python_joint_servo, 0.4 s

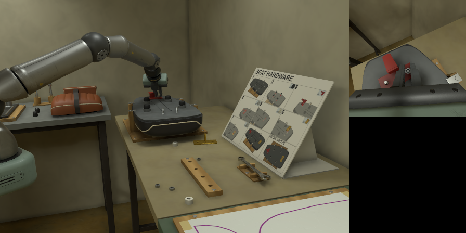R joints 12 65 38 53 -16 34 -30, 853 123 123, 54 38 -75, 58 -81 0, 12. Torso joints 508. Base. Camera -273 -1050 418, 70 67 -25, 68 -73 -4
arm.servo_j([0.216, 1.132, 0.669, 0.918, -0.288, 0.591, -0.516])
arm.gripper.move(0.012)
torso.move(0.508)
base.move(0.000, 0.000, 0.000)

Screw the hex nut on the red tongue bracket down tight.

arm.servo_j([-0.168, 0.988, 0.023, 1.043, -0.292, 0.422, 0.376])
arm.gripper.move(0.000)
